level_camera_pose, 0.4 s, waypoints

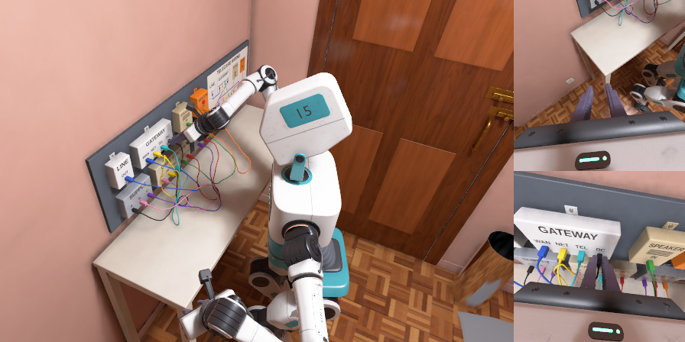R -269 841 1118, -69 65 32, 42 0 91, 12. L -107 883 455, -35 81 47, 80 0 60, 31. Base. Camera 1117, 4 66 75, 100 -6 0
R433710530431565532542500591012 L473721364465581547580500560031 B500500500

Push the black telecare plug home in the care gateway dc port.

R430710531430564532542500591000
